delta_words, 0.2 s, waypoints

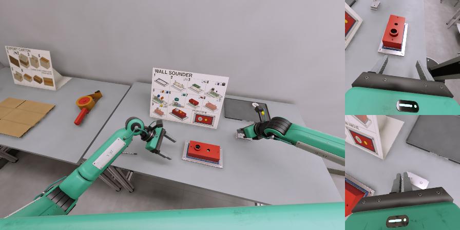R 363 614 427, -22 82 53, 93 1 38, 8. L -5 602 315, 74 65 -16, -22 1 -97, 81. Base. Head -2 49. Camera 684, 0 75 66, 100 0 0

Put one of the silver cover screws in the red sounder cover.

R left 49 up 17 near 16 ccw 9 close 7 L right 0 B500500500 E500500
